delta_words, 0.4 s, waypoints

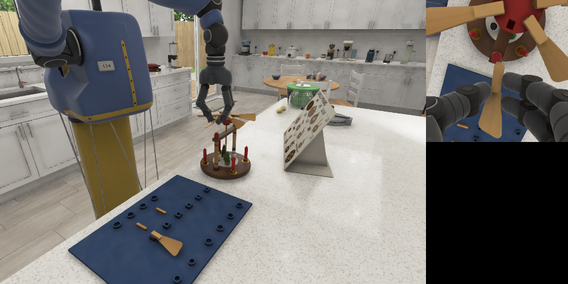R 9 274 815, 0 100 0, 96 0 -28, 10, tips 0 -18 177, 15 14 178, -15 16 178. Base. Camera 530, 0 42 91, 100 0 0

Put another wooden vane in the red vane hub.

R right 21 up 14 away 47 cw 13 close 10t500505498i500497499m500496499 B500500500
